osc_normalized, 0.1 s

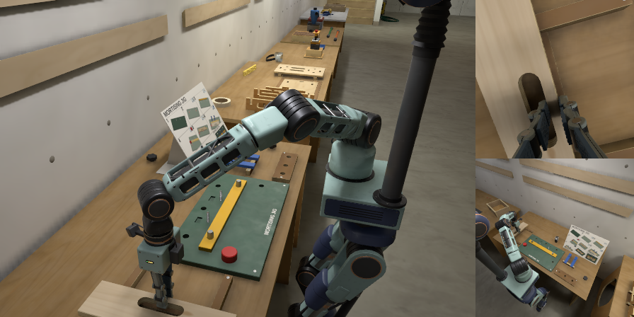R 429 516 888, 0 0 -100, 0 -100 0, 16. Base. Camera 92 1099 1615, 24 -85 -47, -96 -28 2

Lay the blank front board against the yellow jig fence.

[0.000, -0.002, 0.018, 0.000, 0.000, 0.000, 1.00, 0.000, 0.000, 0.000]
